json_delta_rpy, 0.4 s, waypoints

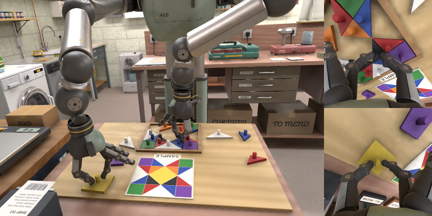R 648 -180 838, -8 7 -99, -67 73 10, 16, tips 0 -18 145, 23 103 129, 0 16 147, -23 100 131. L 387 23 838, -7 -8 -99, 70 70 -11, 9, tips 0 13 145, 23 -96 135, 0 -14 147, -23 -98 133. Base. Camera 1147 122 1243, -91 -19 -36, -18 98 -6

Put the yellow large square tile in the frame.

{"right": {"position": {"x": 0.3, "y": -0.2, "z": 3.1}, "grip": 0.00, "thumb": {"thumb_x": 0.0, "thumb_y": 7.7, "thumb_z": -0.5}, "index": {"index_x": 0.0, "index_y": 0.2, "index_z": -0.3}, "middle": {"middle_x": 0.0, "middle_y": -8.9, "middle_z": -1.0}, "ring": {"ring_x": 0.0, "ring_y": 2.8, "ring_z": -2.7}}, "left": {"position": {"x": 0.0, "y": 0.7, "z": -0.5}, "rotation": {"roll": 0.0, "pitch": 0.1, "yaw": 0.0}, "grip": 0.12, "thumb": {"thumb_x": 0.0, "thumb_y": 4.2, "thumb_z": -0.3}, "index": {"index_x": 0.0, "index_y": 4.6, "index_z": 2.7}, "middle": {"middle_x": 0.0, "middle_y": -2.8, "middle_z": -0.5}, "ring": {"ring_x": 0.0, "ring_y": -0.2, "ring_z": -0.1}}, "base": {"forward": 0.2, "left": -0.1, "turn_left": 0.0}}
